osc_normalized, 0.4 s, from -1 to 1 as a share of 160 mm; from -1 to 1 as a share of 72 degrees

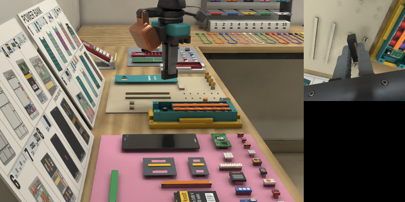R 777 -307 924, 0 0 -100, -70 71 0, 12. Camera 606 818 1208, 18 -93 -31, -98 -19 1

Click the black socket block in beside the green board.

[0.041, 0.441, -0.110, -0.003, -0.001, 0.459, 1.00]
